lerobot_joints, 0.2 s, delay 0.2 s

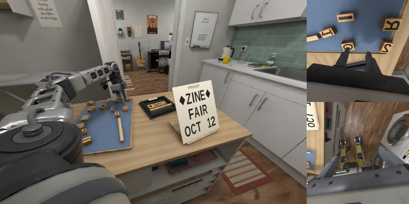R joints 164 32 -117 88 -31 110 -128, 300 -163 430, 0 0 -100, 0 -100 0, 110. L joints 75 84 -71 61 -83 89 107, 380 619 72, 12 -14 -98, 76 65 0, 45. Torso joints 338. Base. Head 45 32. Camera 103 63 414, 60 60 -52, 71 -71 0
{"right_j1.pos": 164.2, "right_j2.pos": 32.0, "right_j3.pos": -117.3, "right_j4.pos": 88.4, "right_j5.pos": -30.5, "right_j6.pos": 110.5, "right_j7.pos": -127.9, "right_grip.pos": 100, "left_j1.pos": 75.1, "left_j2.pos": 84.2, "left_j3.pos": -71.4, "left_j4.pos": 61.4, "left_j5.pos": -83.0, "left_j6.pos": 89.4, "left_j7.pos": 107.4, "left_grip.pos": 41, "t1.pos": 338.2, "forward.pos": 0.0, "left.pos": 0.0, "turn_left.pos": 0.0, "pan.pos": 45.0, "tilt.pos": 31.6}

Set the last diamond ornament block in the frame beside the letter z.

{"right_j1.pos": 164.2, "right_j2.pos": 32.0, "right_j3.pos": -117.3, "right_j4.pos": 88.4, "right_j5.pos": -30.5, "right_j6.pos": 110.5, "right_j7.pos": -127.9, "right_grip.pos": 100, "left_j1.pos": 72.0, "left_j2.pos": 88.3, "left_j3.pos": -71.3, "left_j4.pos": 45.4, "left_j5.pos": -79.7, "left_j6.pos": 93.5, "left_j7.pos": 73.6, "left_grip.pos": 41, "t1.pos": 338.2, "forward.pos": 0.0, "left.pos": 0.0, "turn_left.pos": 0.0, "pan.pos": 44.9, "tilt.pos": 31.6}
